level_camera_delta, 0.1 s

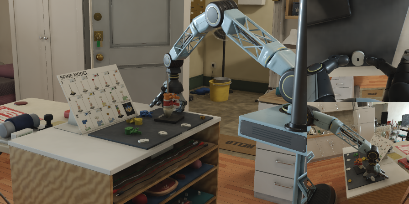R 104 622 2348, -1 100 1, -77 -2 64, 44, tips 0 -35 158, 30 125 157, 0 32 160, -30 124 158. Base. Camera 638, 0 24 97, 100 0 0

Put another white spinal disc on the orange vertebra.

R500500500500500500499t500503500i500500500m500499500r500502499 B500500500
